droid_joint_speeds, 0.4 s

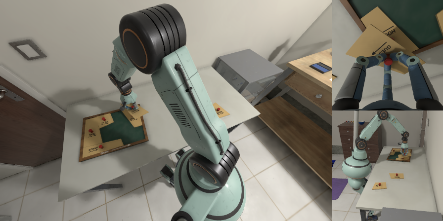R joints -3 27 103 -1 41 -2, 476 28 84, 1 -1 -100, 99 11 1, 9, tips 0 -11 146, 12 7 146, -11 6 145. Torso joints 245. Base. Camera 25 161 680, 40 -38 -83, -69 -72 0

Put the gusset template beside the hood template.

[-0.42, 0.17, -0.17, -0.12, 0.02, 1.10, 0.85, 0.000, 0.000, 0.000, 0.002, -0.003, 0.000, 0.000, 0.000, 0.000, 0.000, 0.000, 0.000, 0.000]
